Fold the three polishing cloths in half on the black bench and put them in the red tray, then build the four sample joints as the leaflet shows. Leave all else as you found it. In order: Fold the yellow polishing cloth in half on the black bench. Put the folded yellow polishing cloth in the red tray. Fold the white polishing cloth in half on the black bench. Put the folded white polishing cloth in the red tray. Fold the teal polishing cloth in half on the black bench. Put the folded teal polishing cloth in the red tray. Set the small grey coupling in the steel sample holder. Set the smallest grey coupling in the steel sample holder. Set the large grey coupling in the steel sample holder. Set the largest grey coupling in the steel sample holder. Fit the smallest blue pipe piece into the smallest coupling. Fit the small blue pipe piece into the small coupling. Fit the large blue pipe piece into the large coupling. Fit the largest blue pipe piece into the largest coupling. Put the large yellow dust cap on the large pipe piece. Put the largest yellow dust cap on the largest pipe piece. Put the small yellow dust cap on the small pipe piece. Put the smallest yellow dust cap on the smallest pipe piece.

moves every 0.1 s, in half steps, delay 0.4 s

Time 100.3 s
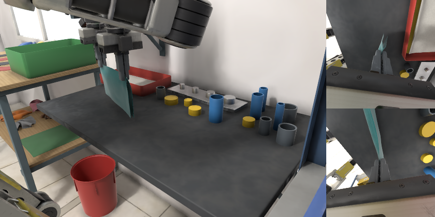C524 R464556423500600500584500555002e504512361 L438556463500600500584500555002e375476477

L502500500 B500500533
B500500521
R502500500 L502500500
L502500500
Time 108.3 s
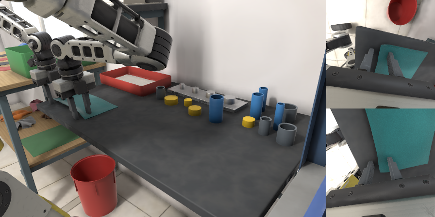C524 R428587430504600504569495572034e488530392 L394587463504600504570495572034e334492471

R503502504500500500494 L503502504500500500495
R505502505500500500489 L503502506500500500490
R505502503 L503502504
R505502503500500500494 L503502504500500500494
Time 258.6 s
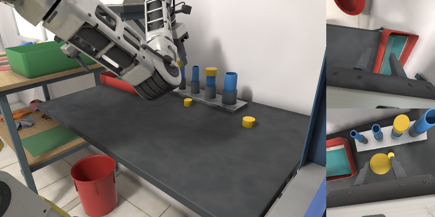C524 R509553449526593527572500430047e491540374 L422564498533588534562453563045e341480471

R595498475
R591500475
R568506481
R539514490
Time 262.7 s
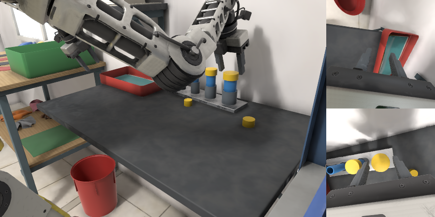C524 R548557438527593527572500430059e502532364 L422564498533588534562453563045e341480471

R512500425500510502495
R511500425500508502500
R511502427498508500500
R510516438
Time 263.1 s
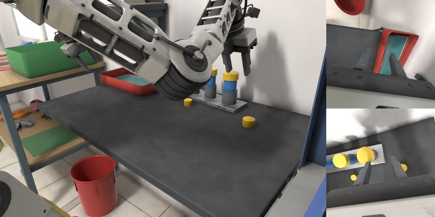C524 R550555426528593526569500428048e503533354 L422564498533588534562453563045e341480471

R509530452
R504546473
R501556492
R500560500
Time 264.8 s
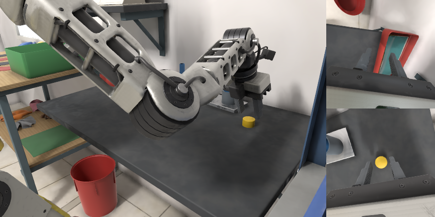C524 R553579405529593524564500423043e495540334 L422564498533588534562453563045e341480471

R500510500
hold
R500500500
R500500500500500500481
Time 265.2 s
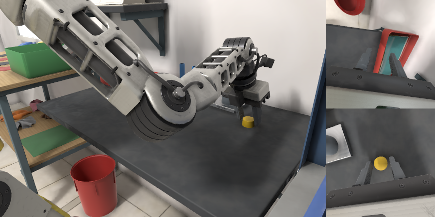C524 R553585405529593524564500423043e494541335 L422564498533588534562453563045e341480471

hold
hold
hold
hold
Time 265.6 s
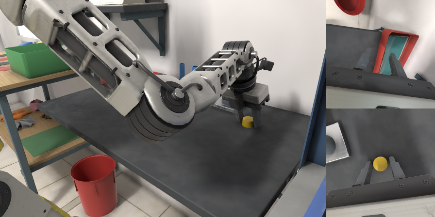C524 R553586405529593524564500423043e493542335 L422564498533588534562453563045e341480471

hold
R500476500
R500452500
R500440500
R500440500
R500442502
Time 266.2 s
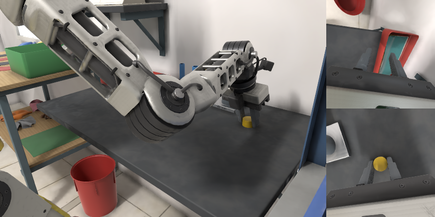C524 R553586405529593524564500423032e493542335 L422564498533588534562453563045e341480471

R500442500
R500442500
R500442500
R500442500
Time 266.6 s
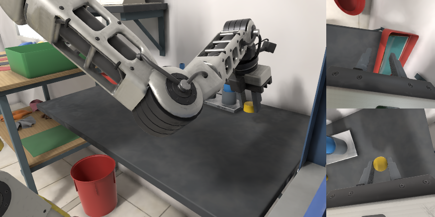C524 R553573405529593524564500423032e496539334 L422564498533588534562453563045e341480471

R500444502
R496458511
R488476524
R476490550500498500500
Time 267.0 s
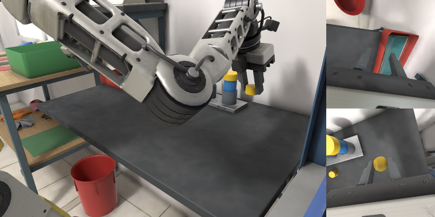C524 R553560405529593524564500423032e500535335 L422564498533588534562453563045e341480471

R465498574500496500500
R461500585500496500500
R457500586502496502500
R457500584502496500500
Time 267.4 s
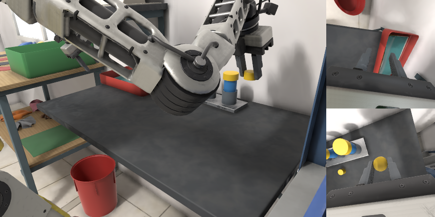C524 R551552409529593524564499423032e503532338 L422564498533588534562453563045e341480471

R459500583500496500500
R459500585500494500500
R457500586
R457500586502496500500
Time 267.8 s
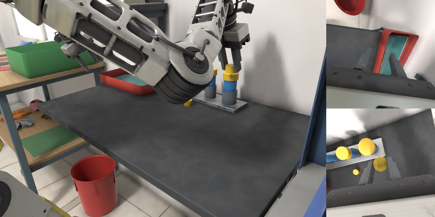C524 R541552429528593525567500426032e502533355 L422564498533588534562453563045e341480471

R459500585502496500500
R459500583500494500500
R460502579
R471508559
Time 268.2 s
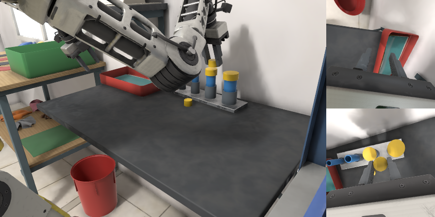C524 R533552445527593525569500428032e500533367 L422564498533588534562453563045e342480471

R483514535502498500500
R492516515
R497514505
R500510500
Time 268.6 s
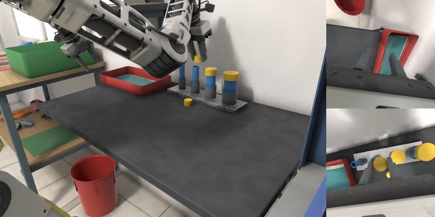C524 R524553462526593526571500430032e495531382 L422564498533588534562453563045e341480471

hold
hold
hold
hold
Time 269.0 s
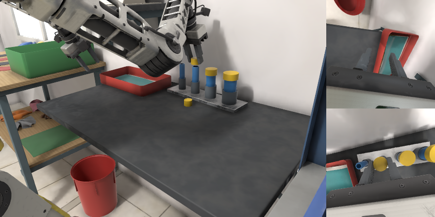C524 R523556465526593527572500430032e493531385 L422564498533588534562453563045e341480471

R500504500
R500508500
R498512498
R498512498
R500512500
R500512500
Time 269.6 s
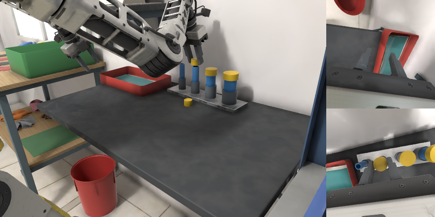C524 R523556465526593527572500430032e493531385 L422564498533588534562453563045e341480471

R500512500
R500512500
R500512500
R500510500
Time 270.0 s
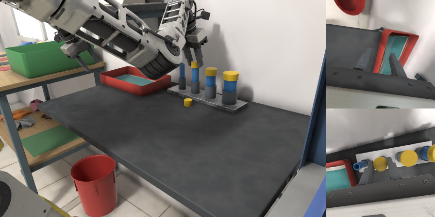C524 R523559465526593527572500430032e492532384 L422564498533588534562453563045e341480471

R500512498498500500500
R498514498
R497518496498500502500
R497524496
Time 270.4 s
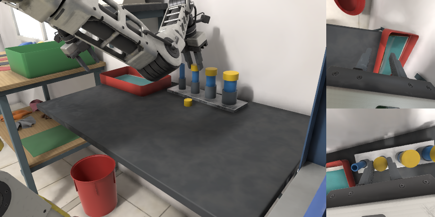C524 R523562465526593527572500430032e492533384 L422564498533588534562453563045e341480471

R497526496497500505500
hold
hold
R497520496496500503500
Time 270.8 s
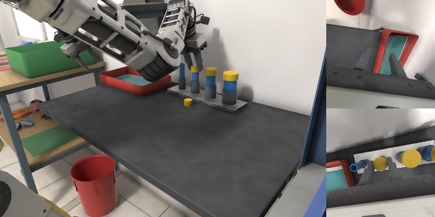C524 R523562465527593527572500430032e492533384 L422564498533588534562453563045e341480471

R498514498
R500508500498500502500
R500502500498500500512
hold
R500500500
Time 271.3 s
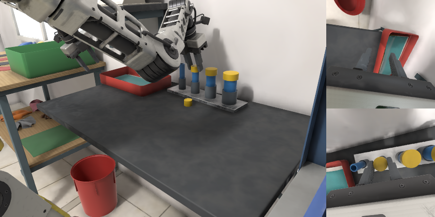C524 R523562465526593527572500430032e492533384 L422564498533588534562453563045e341480471

hold
hold
hold
R500478500
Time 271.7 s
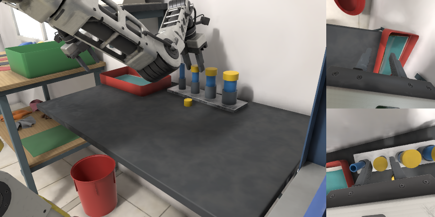C524 R523563465526593526572499430044e492533384 L422564498533588534562453563045e341480471

R500458498
R493464483
R484484464500500500497
R480496452
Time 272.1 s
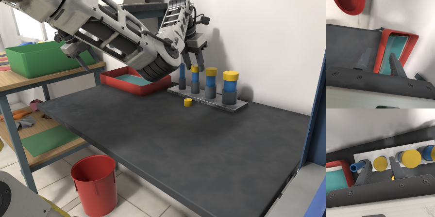C524 R523562465526593526572500430044e492533384 L422564498533588534562453563045e341480471

R480498449500500500497
R478502449e509518452
R478504449
R480516452
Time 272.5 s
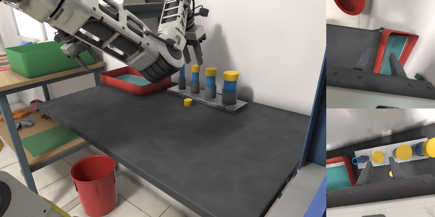C524 R521556460526593527572500430041e493533382 L422564498533588534562453563045e341480471

R483530458
R490546475
R497556492
R500560500
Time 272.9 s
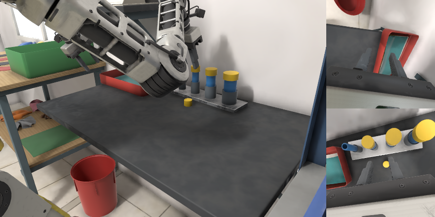C524 R516556449526593527572500430038e495537372 L422564498533588534562453563045e341480471

R500560500
R500560500
R498556500
R498534500
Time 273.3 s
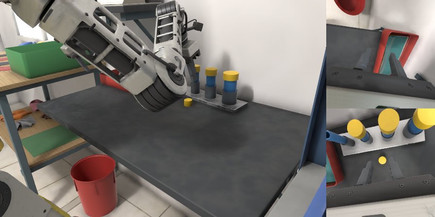C524 R514566445526593526572500430038e493542364 L422564498533588534562453563045e341480471

R500512500
hold
hold
R500510500
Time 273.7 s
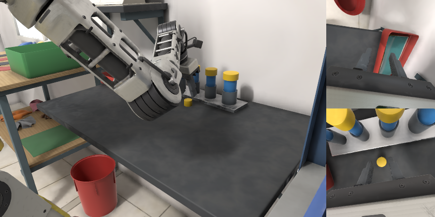C524 R514578445526593526572500430038e490545361 L422564498533588534562453563045e341480471

R500518500
R500524498
R500524498
R500522500
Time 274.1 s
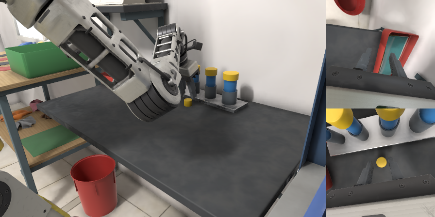C524 R514579445526593527572500430038e490546361 L422564498533588534562453563045e341480471

R500518500
R500510500
hold
hold
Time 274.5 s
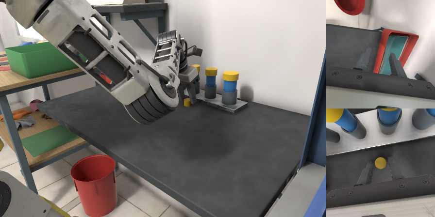C524 R514584444526593526572500430038e489547360 L422564498533588534562453563045e341480471

R500500500500500500481
hold
hold
hold
hold
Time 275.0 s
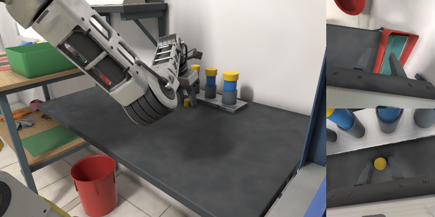C524 R514586444526593526572500430038e488547360 L422564498533588534562453563045e341480471

hold
R500476500
R500452500
R500440502
R500442502
R500444500
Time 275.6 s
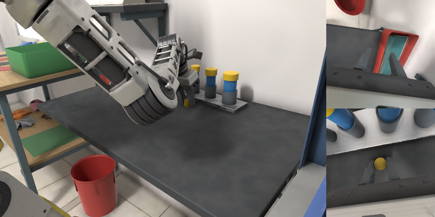C524 R514586444526593526572500430027e488547360 L422564498533588534562453563045e341480471

R500444500
R500442500
R500442500
R500444500
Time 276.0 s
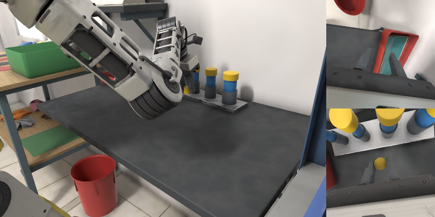C524 R514573445526593527572500430027e490545361 L422564498533588534562453563045e341480471

R500448502
R500458512
R498474527
R496490551
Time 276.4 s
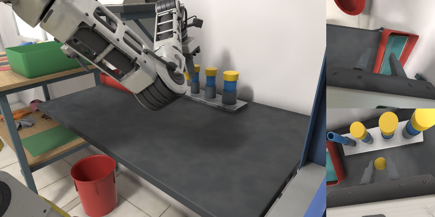C524 R514561444526593527572500430027e493542365 L422564498533588534562453563045e341480471

R495498572
R493500582
R493500582
R495500582
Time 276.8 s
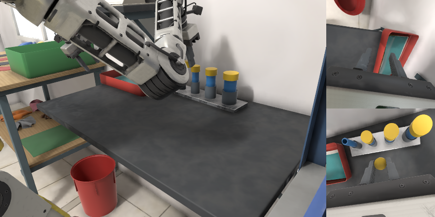C524 R514553448526593526572500430027e494538370 L422564498533588534562453563045e341480471

R494500578
R495506559
R498512537
R501516518
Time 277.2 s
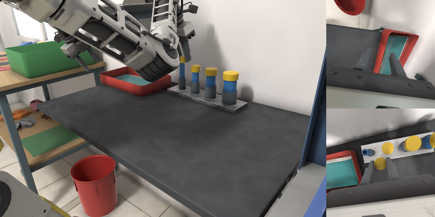C524 R512553466526593526572499430027e491533385 L422564498533588534562453563045e341480471

R499514506
hold
hold
R502500500
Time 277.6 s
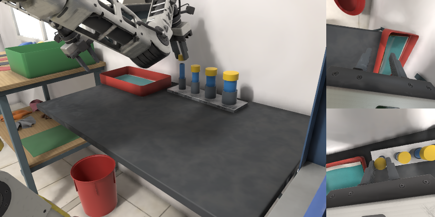C524 R512555477526593526572499430027e487528395 L422564498533588534562453563045e341480471

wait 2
R500504500
R500510500
R500514500
R500512500
